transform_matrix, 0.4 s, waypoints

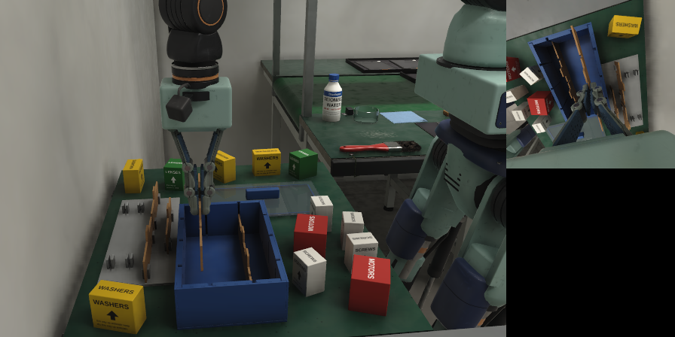R 540 167 891, 1 0 -100, 100 1 1, 2. Camera 530 822 1217, -10 -92 -39, -99 11 0
matrix: -0.008 1.000 0.009 0.540 1.000 0.008 0.000 0.167 0.000 0.009 -1.000 0.891; gripper: 0.002

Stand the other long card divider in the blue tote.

matrix: -0.008 1.000 0.003 0.531 1.000 0.008 0.003 0.174 0.003 0.003 -1.000 0.880; gripper: 0.000
